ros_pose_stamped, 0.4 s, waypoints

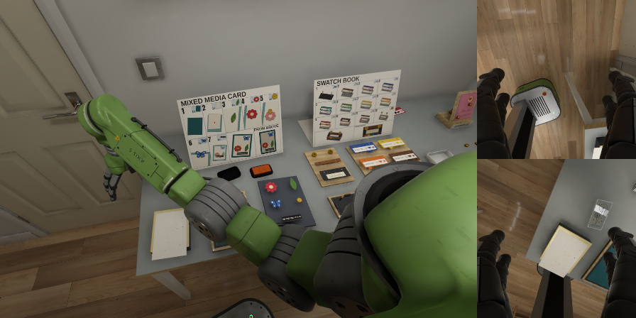R 570 75 1024, 6 8 -99, 21 -98 -7, 126, tips 18 -74 147, 18 74 147, -18 74 147, -18 -74 147. L 363 512 985, 8 3 -100, 93 -37 6, 126, tips 18 74 147, 18 -74 147, -18 -74 147, -18 74 147. Base. Head -27 51. Camera 101 -32 1583, 56 -29 -78, -45 -89 0
right_pose: {position: {x: 0.5703, y: 0.0746, z: 1.0241}, orientation: {x: -0.993, y: -0.103, z: -0.035, w: 0.039}}
right_gripper: {position: 0.1261}
right_thumb: {thumb_x: 0.0184, thumb_y: -0.0739, thumb_z: 0.1467}
right_index: {index_x: 0.0184, index_y: 0.0736, index_z: 0.1467}
right_middle: {middle_x: -0.0184, middle_y: 0.0736, middle_z: 0.1467}
right_ring: {ring_x: -0.0184, ring_y: -0.0737, ring_z: 0.1467}
left_pose: {position: {x: 0.3634, y: 0.5115, z: 0.9855}, orientation: {x: 0.827, y: 0.560, z: 0.042, w: 0.008}}
left_gripper: {position: 0.1261}
left_thumb: {thumb_x: 0.0184, thumb_y: 0.0740, thumb_z: 0.1466}
left_index: {index_x: 0.0184, index_y: -0.0741, index_z: 0.1465}
left_middle: {middle_x: -0.0184, middle_y: -0.0741, middle_z: 0.1465}
left_ring: {ring_x: -0.0184, ring_y: 0.0741, ring_z: 0.1465}
base: {forward: 0.0000, left: 0.0000, turn_left: 0.000}
head: {pan: -0.470, tilt: 0.890}

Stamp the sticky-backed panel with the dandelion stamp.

right_pose: {position: {x: 0.5831, y: 0.0205, z: 0.9490}, orientation: {x: -0.997, y: -0.044, z: -0.061, w: 0.018}}
right_gripper: {position: 0.1034}
right_thumb: {thumb_x: 0.0184, thumb_y: -0.0593, thumb_z: 0.1469}
right_index: {index_x: 0.0184, index_y: 0.0575, index_z: 0.1471}
right_middle: {middle_x: -0.0184, middle_y: 0.0575, middle_z: 0.1471}
right_ring: {ring_x: -0.0184, ring_y: -0.0575, ring_z: 0.1471}
left_pose: {position: {x: 0.3635, y: 0.5118, z: 0.9852}, orientation: {x: 0.827, y: 0.560, z: 0.043, w: 0.008}}
base: {forward: -0.0002, left: 0.0006, turn_left: 0.001}
